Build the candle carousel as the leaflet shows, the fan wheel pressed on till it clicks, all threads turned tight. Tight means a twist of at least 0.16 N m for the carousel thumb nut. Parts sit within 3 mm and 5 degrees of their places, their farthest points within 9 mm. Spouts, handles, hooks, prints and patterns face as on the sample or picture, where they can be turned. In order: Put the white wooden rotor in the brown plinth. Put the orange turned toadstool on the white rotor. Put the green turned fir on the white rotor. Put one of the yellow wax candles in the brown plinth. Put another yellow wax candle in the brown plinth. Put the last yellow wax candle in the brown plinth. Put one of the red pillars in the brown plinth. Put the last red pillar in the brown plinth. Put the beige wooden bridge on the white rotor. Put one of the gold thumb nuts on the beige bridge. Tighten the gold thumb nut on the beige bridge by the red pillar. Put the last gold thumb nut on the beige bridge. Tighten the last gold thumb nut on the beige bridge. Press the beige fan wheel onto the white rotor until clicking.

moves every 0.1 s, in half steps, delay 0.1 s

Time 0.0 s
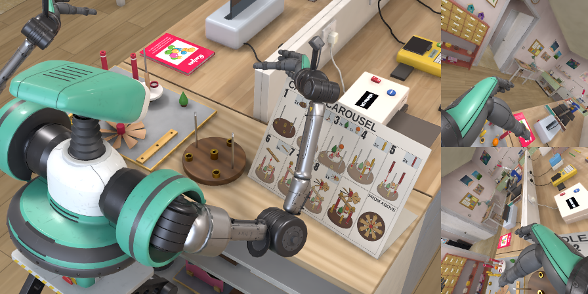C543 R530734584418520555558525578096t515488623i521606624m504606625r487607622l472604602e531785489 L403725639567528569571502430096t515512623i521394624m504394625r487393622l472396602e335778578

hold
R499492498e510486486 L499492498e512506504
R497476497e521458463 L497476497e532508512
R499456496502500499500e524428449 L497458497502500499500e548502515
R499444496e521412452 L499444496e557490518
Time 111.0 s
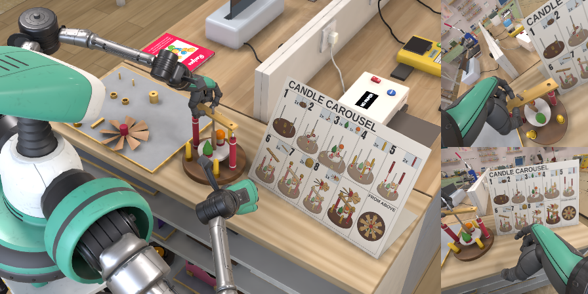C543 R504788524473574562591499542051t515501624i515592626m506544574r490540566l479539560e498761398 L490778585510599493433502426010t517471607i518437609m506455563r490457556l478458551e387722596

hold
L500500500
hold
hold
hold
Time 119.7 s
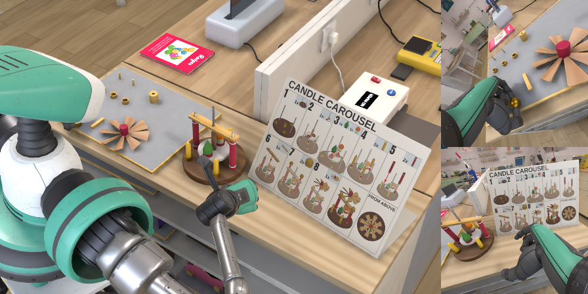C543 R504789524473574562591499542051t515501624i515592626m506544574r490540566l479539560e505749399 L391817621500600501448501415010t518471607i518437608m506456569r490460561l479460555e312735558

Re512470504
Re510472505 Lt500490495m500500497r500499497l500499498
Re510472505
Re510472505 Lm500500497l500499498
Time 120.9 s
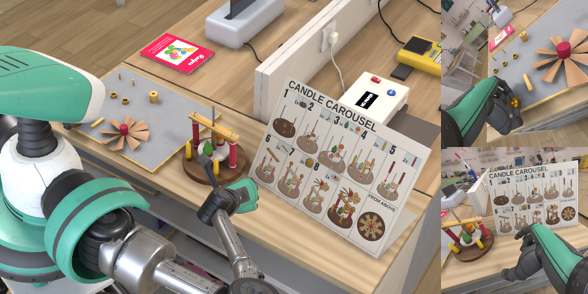C543 R504786524473574562591499541051t515501624i515592626m506544574r490540566l479539560e510734402 L391814621500600501448501414010t518471607i518437609m506455563r490457556l478458551e311734557

R496476512500506500500 L542440481500486500500
R489492528501510502500 L569438471500482500500
R485502545503514501500 L582444465498480501500
R484510543503514501500 L567462472500482500500
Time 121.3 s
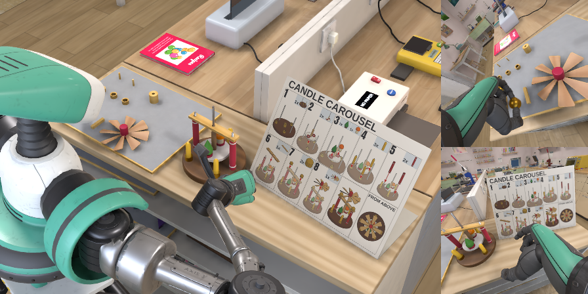C543 R502783529477573564594499535051t515501624i515592626m506544574r490540566l479539560e513734409 L403802616500600501459501409010t518471607i518437609m506455563r489457556l478458551e314735563

R489510531503512501500 L542478483500488500500e523504533
R490508518501508502500 L522488491500494500500
R490506514501506502500 L517488489500496500500
R487508517501506502500e510506534 L519492488500494500500
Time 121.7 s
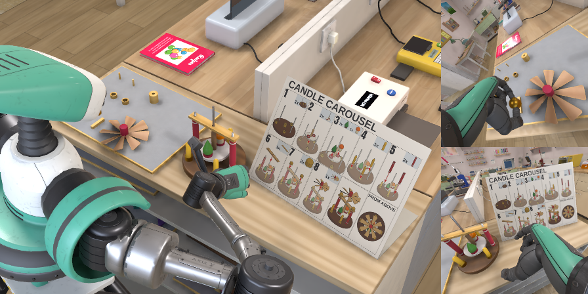C543 R500785534481572566596499529051t515501624i515592626m506544574r490540566l479539560e516737417 L409799613500600501464501407010t518471607i518437609m506455563r489457556l478458551e318735569

R478508525502506503500e518466559 L521492492500494500500
R486508523501506502500e519408580 L522492493500494500500
R495508518500508500500e514374586 L519490493500494500500
R500508512500510500500e497378589 L518490491500494500500
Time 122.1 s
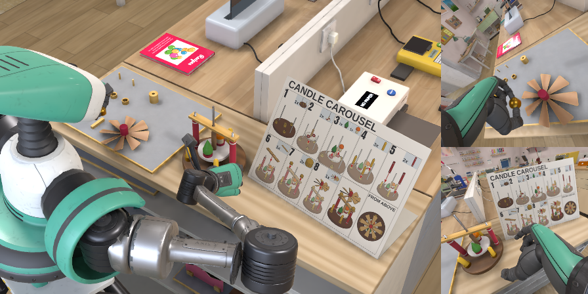C543 R498787538482571568597500525051t515501624i515592626m506544574r490540566l479539560e519730426 L413798612500600501468501405010t518471607i518437609m506455563r489457556l478458551e321735572

R497516518500514500500e488410602 L531484485498492501500
R491528539502524499500e492478616 L558472473498482501500
R479542560504532500500 L585460463500474500500
R470546576506536501500 L598454460500468500500
